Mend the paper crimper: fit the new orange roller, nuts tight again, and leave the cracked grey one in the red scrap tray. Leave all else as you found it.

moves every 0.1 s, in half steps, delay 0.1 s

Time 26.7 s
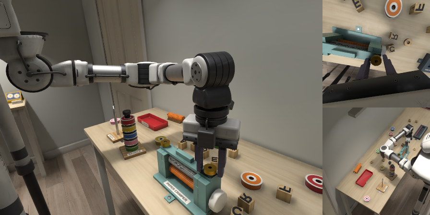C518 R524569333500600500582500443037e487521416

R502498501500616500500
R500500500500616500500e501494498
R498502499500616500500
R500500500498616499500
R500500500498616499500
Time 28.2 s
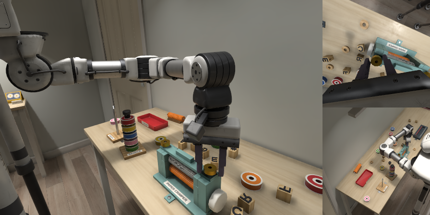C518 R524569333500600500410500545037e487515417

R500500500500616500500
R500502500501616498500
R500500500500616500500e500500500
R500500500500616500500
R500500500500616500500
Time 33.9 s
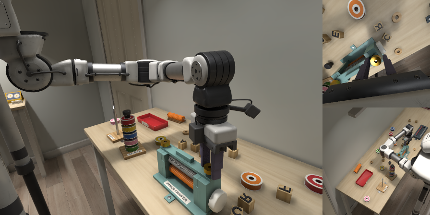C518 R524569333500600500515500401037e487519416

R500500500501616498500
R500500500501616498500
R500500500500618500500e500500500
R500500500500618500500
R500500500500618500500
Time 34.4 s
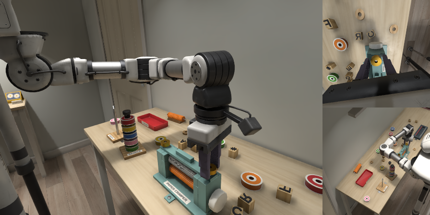C518 R524569333500600500424500435037e487516416

R500500500498616499500
R500500500500616500500
R500500500500616500500
R501500498500618500500e500500500
R500500500500618500500
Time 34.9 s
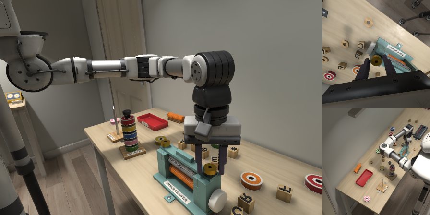C518 R524569333500600500404500528037e487514417

R500500500500608500463
R500500500500564500500
R500500500500510500500
R500500500500450500500
R500500500500410500500
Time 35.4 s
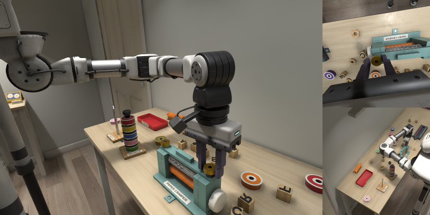C518 R524569333500600500432500573028e487513417

R501500498500388500500
R501500498500382500500e499510502
R501500498500382500500
R501500498500382500500
R501500498500384500500
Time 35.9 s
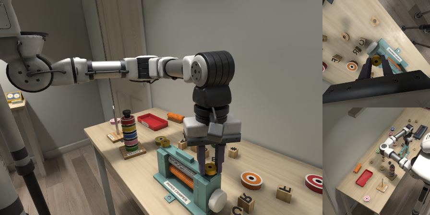C518 R524569333500600500401500486027e487515417

R500500500500384500500
R500500500500384500500e500514497
R500500500500382500500
R501500498499382502500
R501500498499382502500
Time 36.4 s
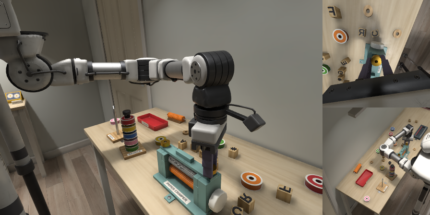C518 R524569333500600500458500409027e487517417

R501500498499384502500
R501500498499384502500
R500500500499384502500
R501500498499382502500e498516499
R501500498499382502500
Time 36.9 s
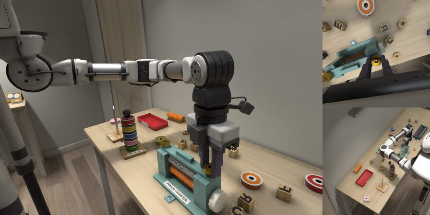C518 R524569333500600500554500416027e487518416

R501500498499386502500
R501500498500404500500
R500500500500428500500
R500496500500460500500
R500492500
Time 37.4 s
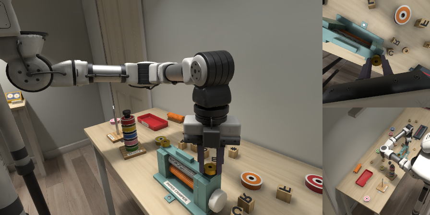C518 R524569333500600500598500481027e487521416

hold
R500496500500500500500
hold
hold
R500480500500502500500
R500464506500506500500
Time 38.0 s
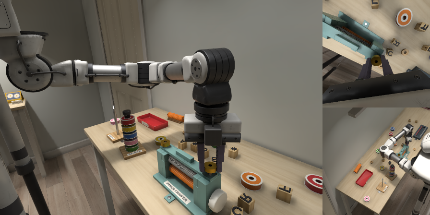C518 R524568333500600500599500484027e487520416

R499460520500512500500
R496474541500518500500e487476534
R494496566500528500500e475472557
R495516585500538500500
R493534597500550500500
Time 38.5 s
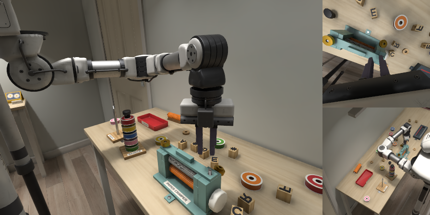C518 R523562343500600500595500468009e485515422

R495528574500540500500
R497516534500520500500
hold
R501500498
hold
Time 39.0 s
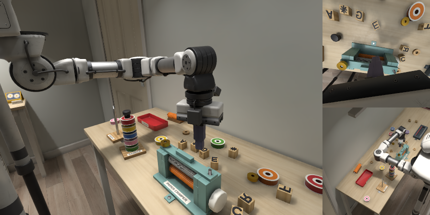C518 R522566355500600500586500448000e478516434

hold
R508494499500506500540
R523490498500516500540
R543498499500528500540
R562512501500540500540
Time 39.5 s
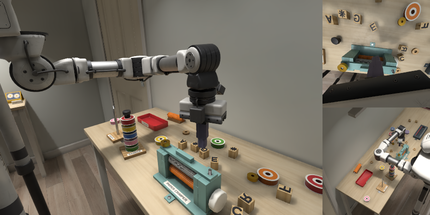C518 R525565355500600500582500442000e478515433

R580528502500558500540
R589538500500572500533
R593546498498580499500
R592550500498582499500
R587554500500576497500
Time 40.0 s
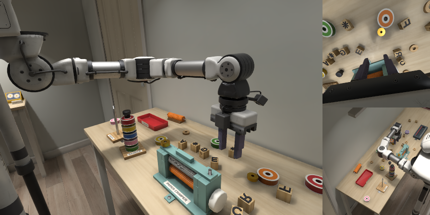C518 R546573355499600500539500408042e484516423

R577552500500564497500
R555546500501546498500
R537538500500530500500
R516528500
R506518500498504499500
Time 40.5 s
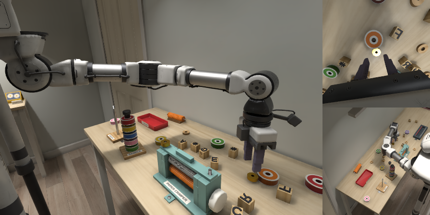C518 R561584355499600500497500400042e489519410

R500508500
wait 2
R500500500
hold
R501508498500498500500
R504522498500494500500
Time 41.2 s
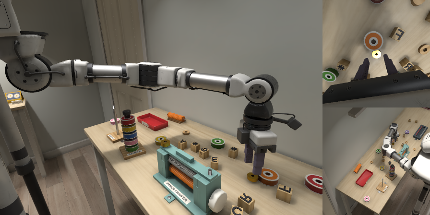C518 R561586355500600500497500400042e489520410

R505534497500492500500
R504538498500492500500
R501536498500494500500
R500530500
R500520500
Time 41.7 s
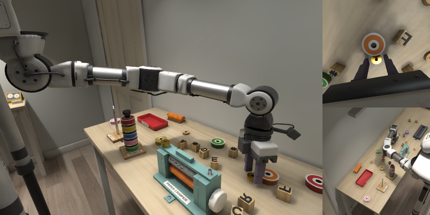C518 R562594354500600500502500400042e489524408

hold
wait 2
R500500500500500500460
R500500500500500500460
R500500500500500500460
R500500500500500500465
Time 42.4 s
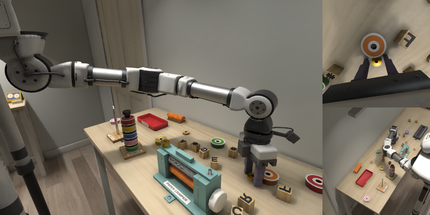C518 R562595354500600500502500400035e489525408

hold
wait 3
R497480500
R496460502500498500500
R485448511500496500500
R472452521500492500500
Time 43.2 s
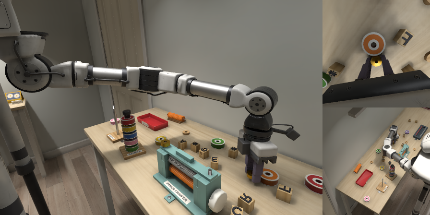C518 R561592354500600500503500400029e489523409

R449458535500488500500e476490569
R433464545500484500500e463496584
R416472555500482500500
R408480561500480500500
R406490564500478503500
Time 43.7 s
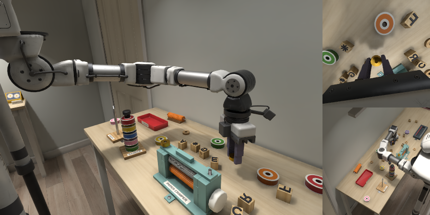C518 R548582363501600500514500401029e482521426

R408496561500478503500
R419508552499480502500
R431518544500484500500
R446532535502488501500
R459542526502490501500
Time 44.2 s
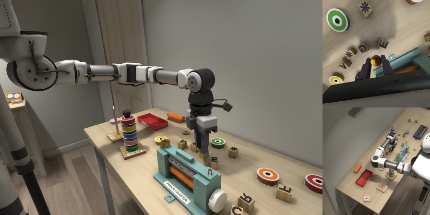C518 R527583377501600500530499405029e466522446

R473552516499492502500
R487554510499494502500
R495546503500496500500
R500532500
R500518500
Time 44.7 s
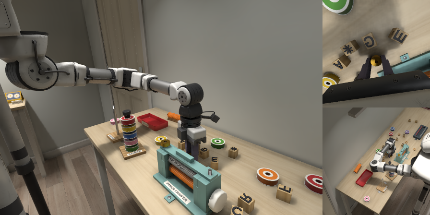C518 R521594381500600500536500407029e461528449

hold
hold
R500502500500500500513
R500500500
hold
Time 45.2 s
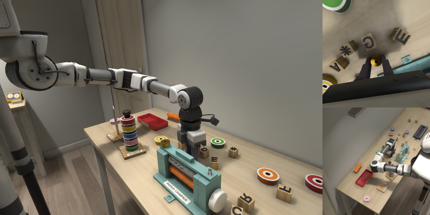C518 R521596381500600500537500407030e461528449

hold
hold
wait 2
R500478500
R503456500500502500527
R508442497498508496500e502480504
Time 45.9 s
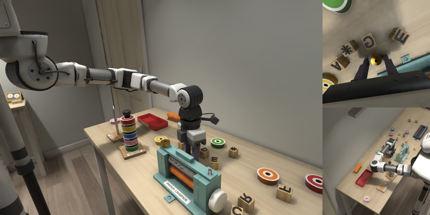C518 R521594381500600500537500407042e461528449

R515446492497516495500
R529452485495520490500
R545460478496524489500
R559470468496530486500
R572478462496536480500
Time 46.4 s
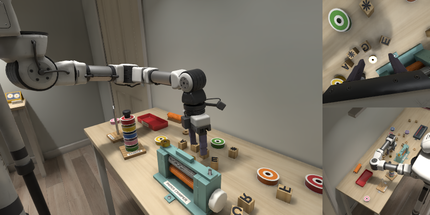C518 R528582378507600497521495402069e463523449

R586488455497544476500
R595494450496548473500
R601500447498550472500
R602504445499550470500
R598508447503546471500
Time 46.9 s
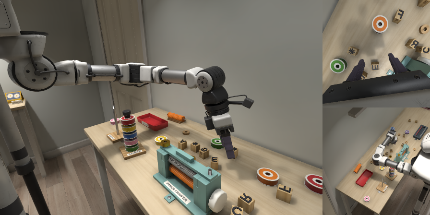C518 R550579366524596488481492402069e472522440

R590512450504538474500
R569518462503526481500
R548520475500516487500
R527518486501508493500
R514514493
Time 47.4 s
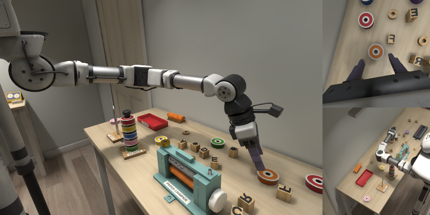C518 R568583356536592482456499410069e480524429

R504508498
R502504501
hold
hold
R505516497
R510532495
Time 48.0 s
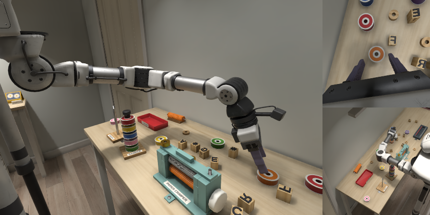C518 R569584355536591482455500410069e480525427

R513544490
R515544492
R514536493
R510526495
R505512497
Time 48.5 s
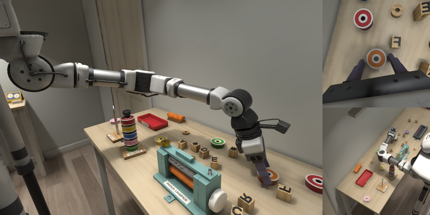C518 R572593354536592482455500410069e482529423

R501504498
hold
R500500500500500500481
hold
hold
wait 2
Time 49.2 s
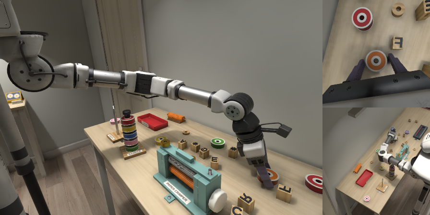C518 R573595353536591482455500411069e482530422

hold
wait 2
R497488500
R491478498
R480476496
R465484491
